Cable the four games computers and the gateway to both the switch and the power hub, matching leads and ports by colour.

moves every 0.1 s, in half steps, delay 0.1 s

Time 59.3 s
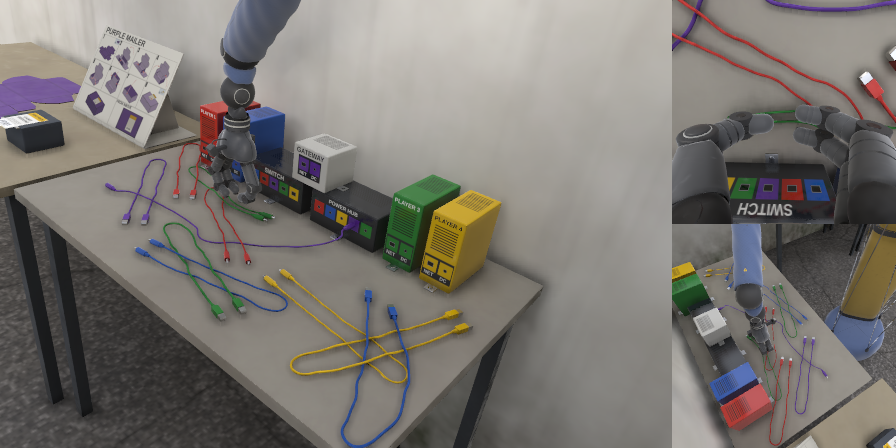C530 R454656552500600499427500569024t500476659i515522661m485522661e485510467

hold
hold
hold
R503492497500506500500
R508484494500514500500
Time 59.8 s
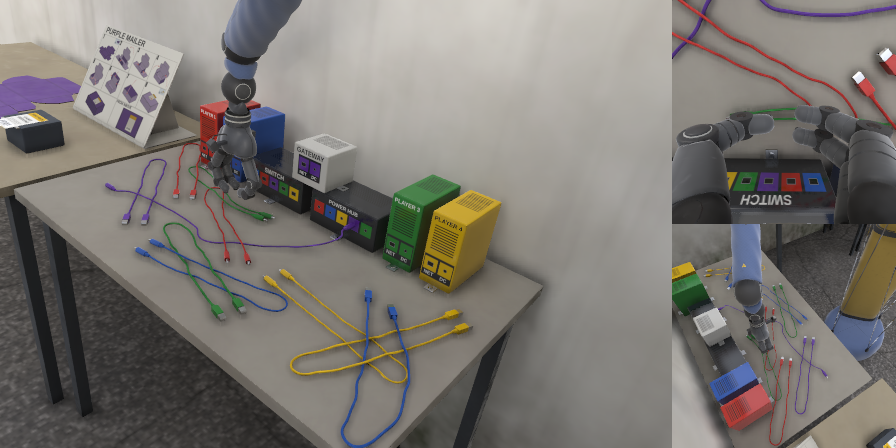C530 R454654552499600500427500569023t500477659i515522660m485522660e486509466

R515472492500528500500
R520464490500542500500
R529458486501552498500
R534458485501560498500
R538468485500562500500e515490479
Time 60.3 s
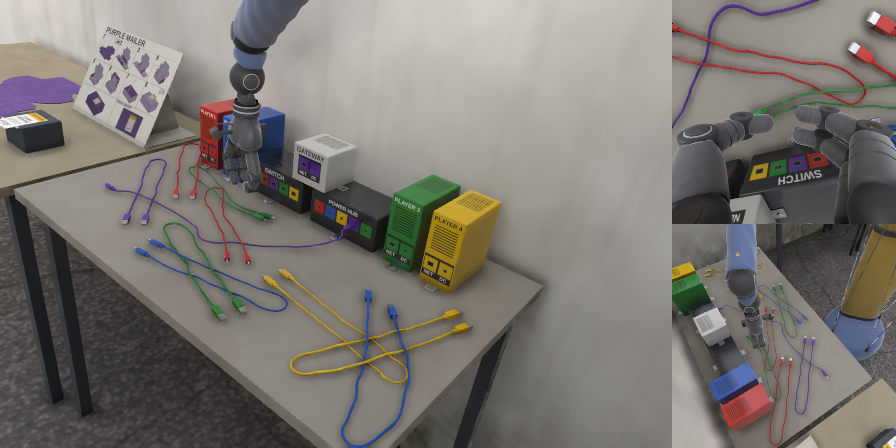C530 R460647550500600500454500589023t500477659i515522660m485522660e490507460

R543482484498562499500
R540498485498556499500
R536508484500548500500
R527512487500534500500
R518506491501522498500
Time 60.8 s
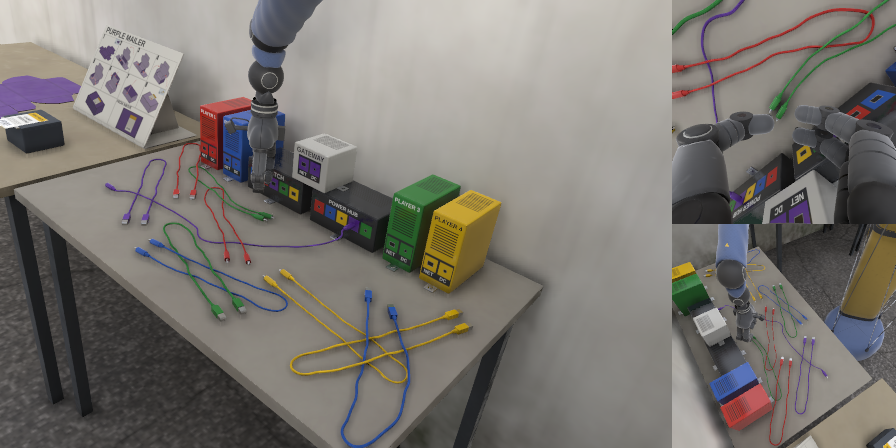C530 R470646546499600500502500600022t500477659i515522660m485522660e493506454

hold
hold
R499496497500500500500
R499498497
hold
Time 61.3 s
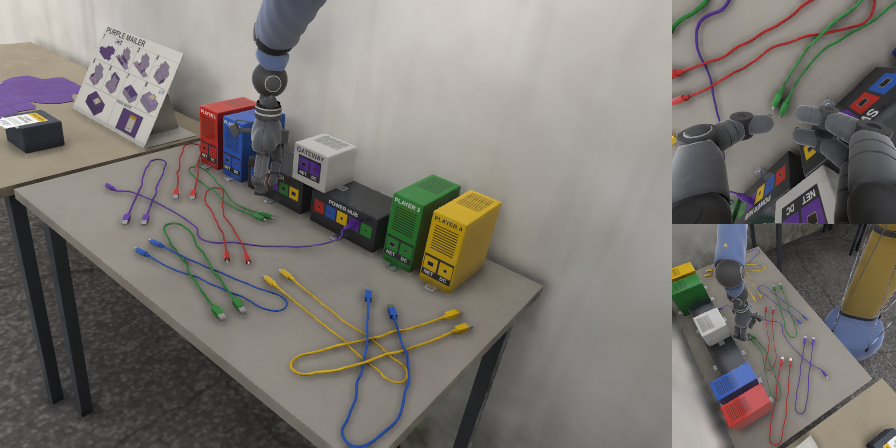C530 R472646546500600500509500600022t500477659i515522660m485522660e494507453

hold
hold
R491500495501506503500t500492500i500508500m500508500
R484506491500514506500t500485503i500517506m500517506
R476512484501522511500t500483510i500516510m500516510
R471518480500526515500t500486511
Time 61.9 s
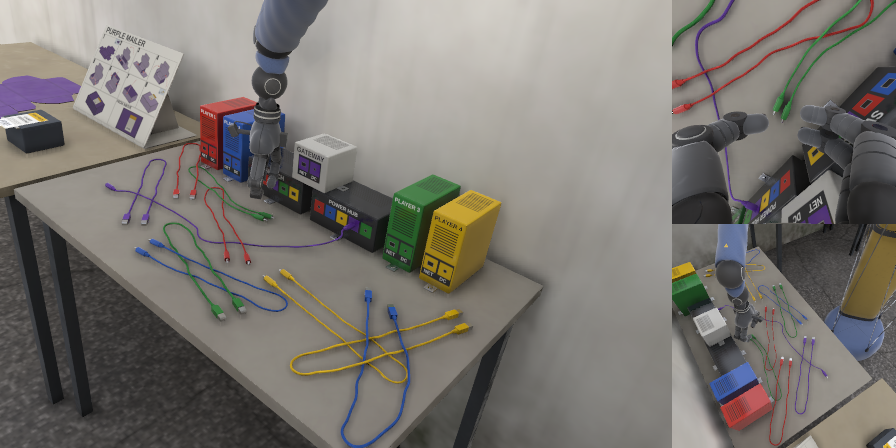C530 R470648545497600500516501599043t500467661i515532664m485532664e494507452

R467522477499530516500i500508507m500508507
R464520480498530518500t500496504
R464520480497530518500t500496503i500503502m500503502
R466520481497528516500t500499501
R475520486498520512500t500501499
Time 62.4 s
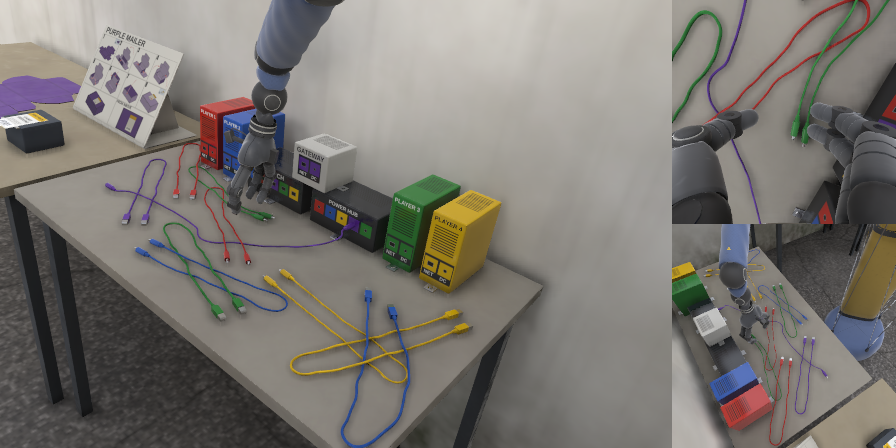C530 R462654540483598501540507591067t500454673i515543673m485543673e495511449

R485518487498512508500
R492516493t500501499
R494514494e493506510
R492510487
R490504480
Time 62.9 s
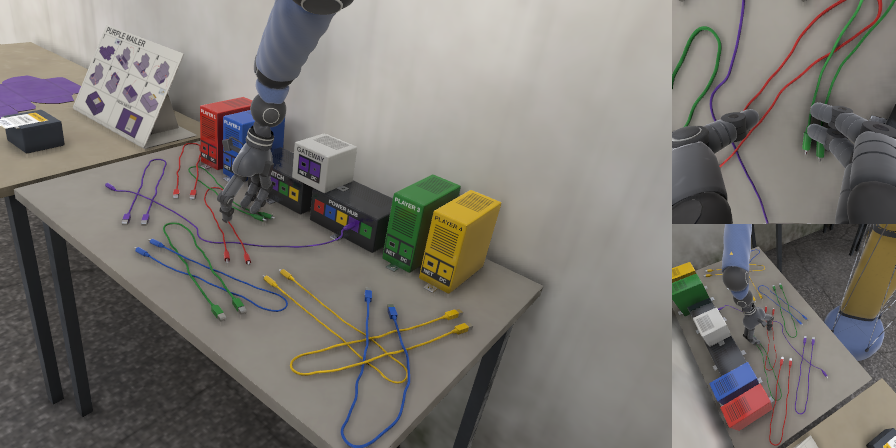C530 R458659538478598501547510588065t500456671i515543673m485543673e495513448

R487502473
R486500472
R486498472
R485496474m500498501
R491484482
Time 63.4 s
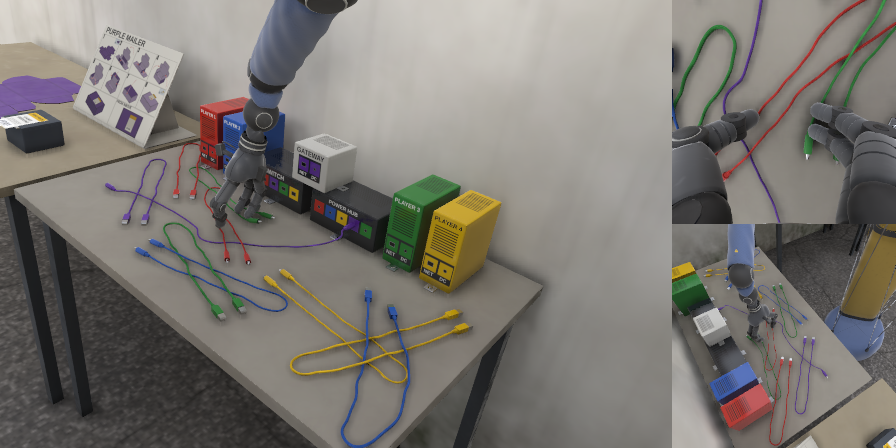C530 R455660532478598501547509588065t500456671i515543673m485544672e496513445

R494472492
R498466499
R498470499
hold
R498492499m500501499
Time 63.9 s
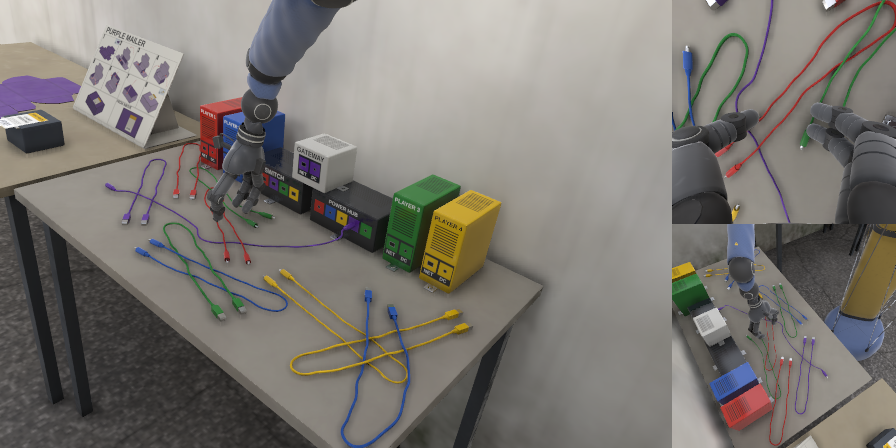C530 R455654531478598501547509588064t500456671i515543673m485542673e498510442

hold
hold
R502494501501498498500t500505495i500492488m500492488
R506492506501496496500t500512487i500488487m500488487
R513490512502492494500i500489490m500488490
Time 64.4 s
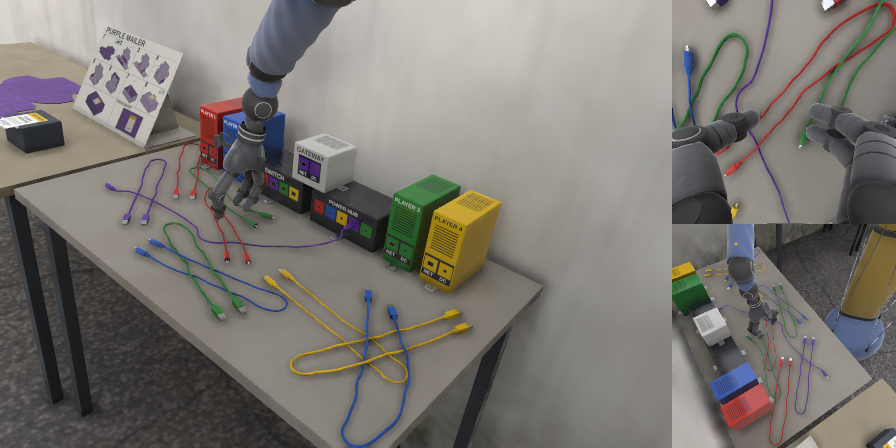C530 R455654532479598501546509588056t500459669i515537667m485538666e498510442

R520488517502486492500i500490497m500490497
R526484523503482490500t500503498i500494499m500494499
R531482529504480489500t500502500i500494500m500495500
R531482529502480486500t500504501i500494500m500495500
R529482528502480486500t500506500e487492534
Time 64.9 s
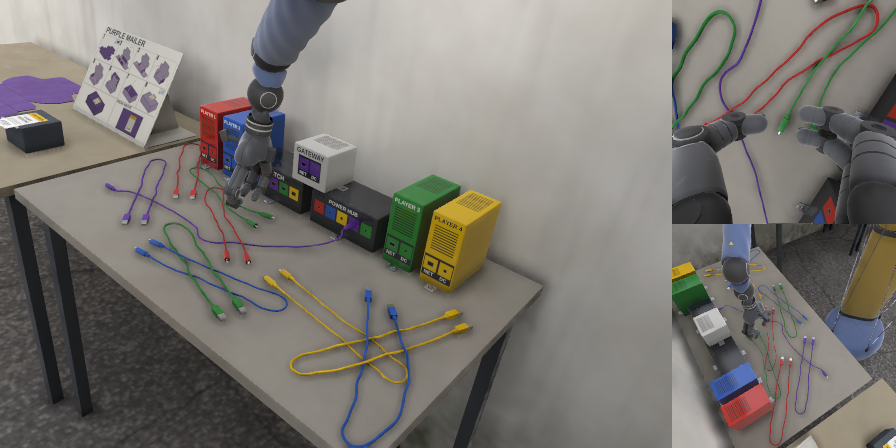C530 R462651538486599501534504594034t500469658i515525660m485526660e497509445

R531480529502480486500t500504499i500499499m500499499e488492532
R531480529502480486500t500509496i500495497m500495497
R528484525500480487500t500501500i500499500m500499500
R524486522499484489500t500504498i500494498m500495498
R516488516500488492500t500499502i500502501m500501501
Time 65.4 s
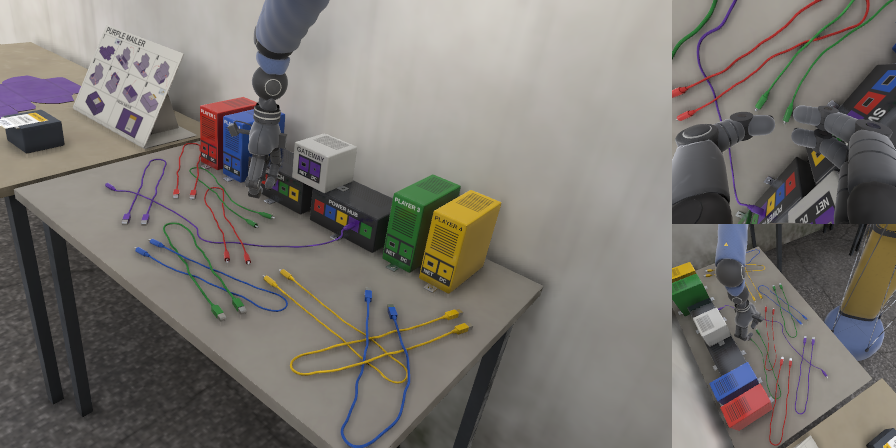C530 R470647545497600500517500599021t500477657i515520659m485521659e494507451

R510490507i500502501m500501501
R504494501501496498500
R501496498501498498500
hold
R496496499
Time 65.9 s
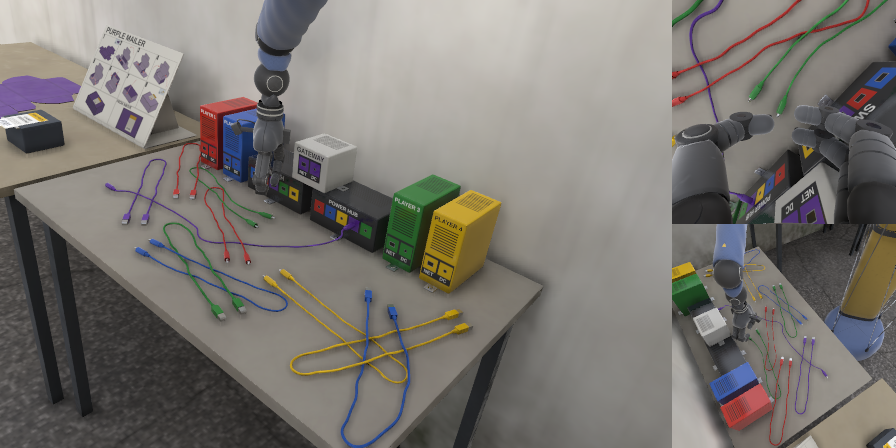C530 R473646547500600501512499599022t500477658i515521660m485521660e494507453

hold
hold
hold
R494506498497498501500
R490516499494494500500
R485534500490488499500
